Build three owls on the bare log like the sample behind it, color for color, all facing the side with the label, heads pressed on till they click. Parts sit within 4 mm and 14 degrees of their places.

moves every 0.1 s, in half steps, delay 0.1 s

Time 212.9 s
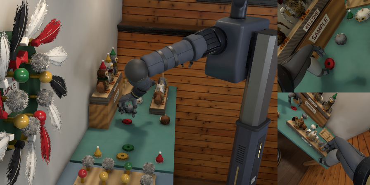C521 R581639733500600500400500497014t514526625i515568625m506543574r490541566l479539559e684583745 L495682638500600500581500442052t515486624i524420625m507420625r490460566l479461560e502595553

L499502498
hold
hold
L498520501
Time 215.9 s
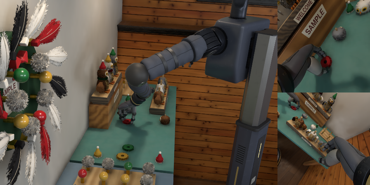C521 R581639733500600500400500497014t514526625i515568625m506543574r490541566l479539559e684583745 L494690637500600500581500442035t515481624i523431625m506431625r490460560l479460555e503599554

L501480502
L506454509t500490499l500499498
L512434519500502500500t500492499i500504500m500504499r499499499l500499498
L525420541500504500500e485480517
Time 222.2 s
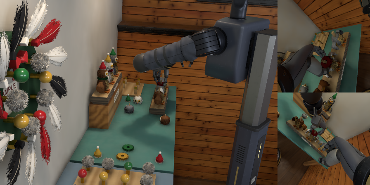C521 R581639733500600500400500497014t514526625i515568625m506543574r490541566l479539559e684583745 L542663715500600500558500419048t515485624i524422625m506422625r490459565l479461560e511610628

Le543572478
Le550568480
Le555566482
Le561562486
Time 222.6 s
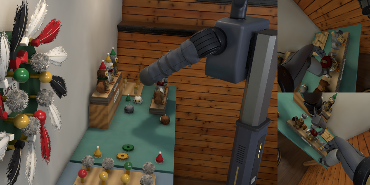C521 R581639733500600500400500497014t514526625i515568625m506543574r490541566l479539559e684583745 L543663715500600500558500419048t515485624i524422625m506422625r491460566l479461560e520625623

Le565558489
Le570552491
Le562540494
L500500500
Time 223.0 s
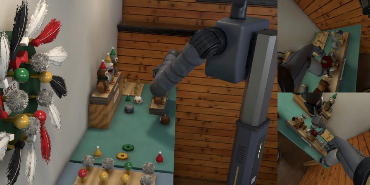C521 R581639733500600500400500497014t514526625i515568625m506543574r490541566l479539559e684583745 L543663715500600500558500419048t515485624i524422625m506422625r491460566l479461560e534638621

hold
hold
L500498500t500501500i500499500m500499500
L500484500t500502500i500498500m500498500
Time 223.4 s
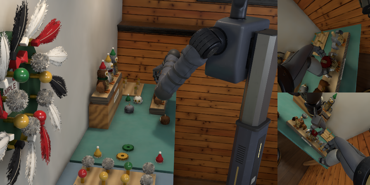C521 R581639733500600500400500497014t514526625i515568625m506543574r490541566l479539559e684583745 L543663715500600500559500419048t515485624i524422625m506422625r491460566l479461560e538640620

L498468494499500498500
L484458476494504496500
L467456455488508492500e458482487
L452464431482510488500e446480468
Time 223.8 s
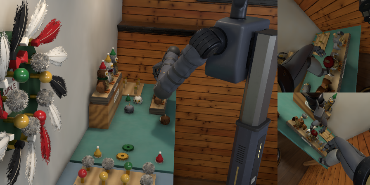C521 R582639733500600500400500497014t514526625i515568625m506543574r490541566l479539559e684583745 L541657713501600498558498418051t515486624i524420625m506420625r491460566l479461560e536639621

L442478411479512487500e445484451
L440488401478514488500
L443494398478514488500
L447498396480514489500
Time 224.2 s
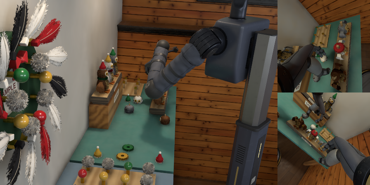C521 R581639733500600500400500497014t514526625i515568625m506543574r490541566l479539559e684583745 L530652694509598484549481415051t515486624i524420625m506420625r491460566l479461560e524635611

L449502396481514490500
L451506395484514493500
L452508392487514495500
L456510391489514494500
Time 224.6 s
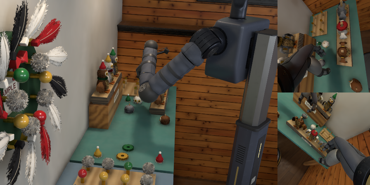C521 R581639733500600500400500497014t514526625i515568625m506543574r490541566l479539559e684583745 L519652671513594470538467414051t515486624i524420625m506420625r491460566l479461560e517633593

L458510392490514496500
L461512393493514499500
L462514390496514500500
L466516389497514499500
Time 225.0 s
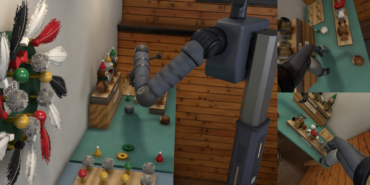C521 R581639733500600500400500497014t514526625i515568625m506543574r490541566l479539559e684583745 L509654647512592462528460413051t515486624i524420625m506420625r491460566l479461560e515628570

L468516390500514500500
L472518393504514500500
L476518398504512500500e533422390
L478516408505512502500e541434410
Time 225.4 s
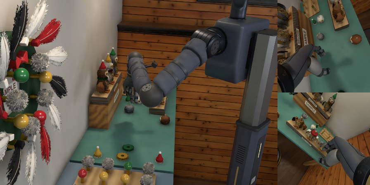C521 R581639733500600500400500497014t514526625i515568625m506543574r490541566l479539559e684583745 L502657623508592462518461410051t515486624i524420625m506420625r491460566l479461560e519614543

L481516417507512501500e562480434
L484518418509510501500e581518450
L482524404511510500500e595526453
L481526389513512501500e601518457
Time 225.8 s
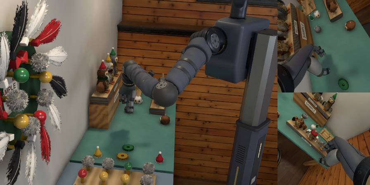C521 R581639733500600500400500497014t514526625i515568625m506543574r490541566l479539559e684583745 L498661604504594467511467406051t515486624i524420625m506420625r491460566l479461560e532609527

L482528382516514502500e598514464
L482532382518514501500e587512475
L486538385520514501500
L489542388522514500500
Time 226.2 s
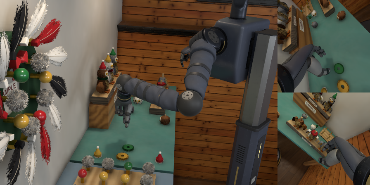C521 R581639733500600500400500497014t514526625i515568625m506543574r490541566l479539559e684583745 L493668577501598482501482402051t515486624i524420625m506420625r491460566l479461560e557613519

L491548393522514500500
L494554405520512501500
L498552436515508500500
L499542466
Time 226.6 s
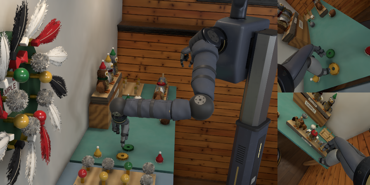C521 R581639733500600500400500497014t514526625i515568625m506543574r490541566l479539559e684583745 L492678557500600497493497400051t515486624i524420625m506420625r491460566l479461560e561616519

L499524487502502499500
L499508498500502500500
hold
L500500500
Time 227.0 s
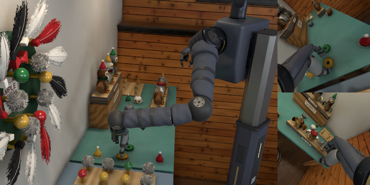C521 R581639733500600500400500497014t514526625i515568625m506543574r490541566l479539559e684583745 L492684553500600501491501400052t515487624i524420625m506420625r491460566l479461560e561618521

L500502500
L498520501
L498538501
L498534501
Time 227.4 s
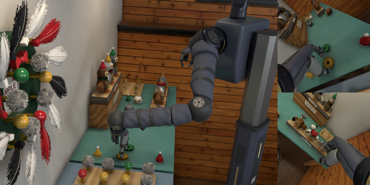C521 R581639733500600500400500497014t514526625i515568625m506543574r490541566l479539559e684583745 L491685553500600500491500400052t515487624i524420625m506420625r491460566l479461560e560618521

L500518500
L500508500
hold
hold
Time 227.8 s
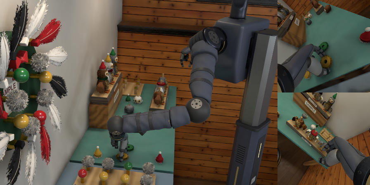C521 R581639733500600500400500497014t514526625i515568625m506543574r490541566l479539559e684583745 L491690553500600500491500400052t515487624i524420625m506420625r491460566l479461560e559620522

Lm500499500
Lt500496500i500503500m500503500
Lt500494500i500505500m500505500
hold
Li500505500m500504500
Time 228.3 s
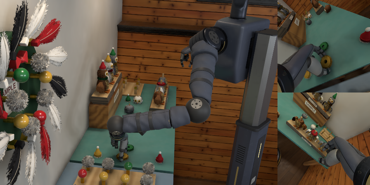C521 R582639733500600500400500497014t514526625i515568625m506543574r490541566l479539559e684583745 L491690553500600500491500400049t515486624i524422625m506423625r491460566l479461560e559620522

Lt500495500i500505500m500504500
Lt500495500i500505500m500504500
Lt500495500i500505500m500504500
Lt500495500i500505500m500504500
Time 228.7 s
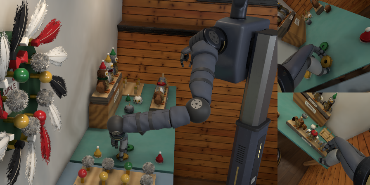C521 R582639733500600500400500497014t514526625i515568625m506543574r490541566l479539559e684583745 L491690553500600500491500400042t515484625i524426625m506428625r491460566l479461560e559620522

Lt500498500i500506500m500504500
Lt500499500m500499500
Lt500497500i499502500m500501500
L501506497t500492499i499503499m500502499l500500499
Lt500487498i499505499m500505499r500500497l500500497
Lt501485497i499507498m500505498l501500497
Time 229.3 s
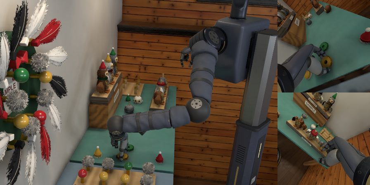C521 R582639733500600500400500497014t514526625i515568625m506543574r490541566l479539559e684583745 L491690553500600500491500400038t515483625i524429626m506431625r491460566l479461559e559620522

Lr500500497
Li499507499m500506499r500500497l501499498
Lm500506499l501499498
Lr499500497l500500498
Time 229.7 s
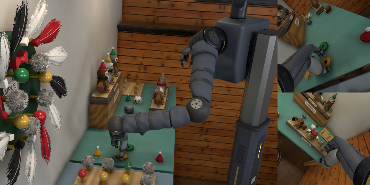C521 R581639733500600500400500497014t514526625i515568625m506543574r490541566l479539559e684583745 L491690553500600500491500400035t515481624i524430625m507431625r491460562l479461556e559620522

Lr499500497l500500498
L501504497
L501496497r500499498l500499498
L500484500
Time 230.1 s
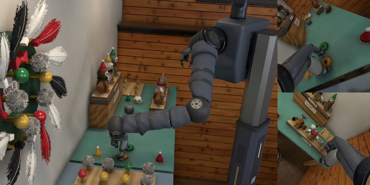C521 R582639733500600500400500497014t514526625i515568625m506543574r490541566l479539559e684583745 L491690553500600500491500400034t515480624i524430626m507432625r490460559l479460553e559620522

L503462514t501490498m499505498r500499498l500499498
L510444530500502500500t500492499i500505499m499504499r500499499
L520438559500506500500r500498499l500499499
L526440586500508500500
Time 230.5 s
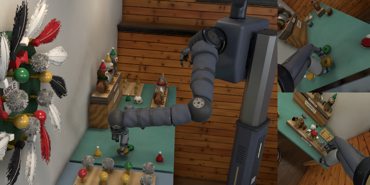C521 R581639733500600500400500497014t514526625i515568625m506543574r490541566l479539559e684583745 L493681557500600500490500401035t515481624i524431626m506432625r490459557l478459551e562617520

L529446603500508500500t501490499
L530454606500510500500t501489498m500505498e487494499
L532460610502510499500t501488498i499506498e475496502
L533466612502510499500t501487498m500506498
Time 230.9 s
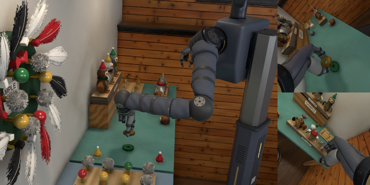C521 R581639733500600500400500497014t514526625i515568625m506543574r490541566l479539559e684583745 L498671577500600499484499401035t515481624i524431626m506432625r490458556l478458551e561616520

L534470611502510499500
L533470612502510499500i499506499
L533472612500510500500
L533476614500510500500
